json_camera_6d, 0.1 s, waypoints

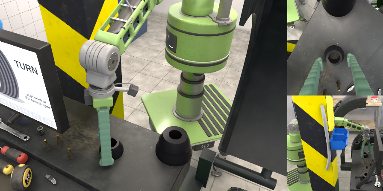R -123 163 814, -5 80 59, 21 59 -78, 91. Camera 1606, 1 -80 -61
{"arm": {"position": [-0.123, 0.163, 0.814], "rotation": [0.976, -0.084, 0.199, 0.210, 0.589, -0.781], "gripper": 0.091}}

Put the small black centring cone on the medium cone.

{"arm": {"position": [-0.118, 0.165, 0.817], "rotation": [0.976, -0.081, 0.201, 0.209, 0.590, -0.780], "gripper": 0.091}}
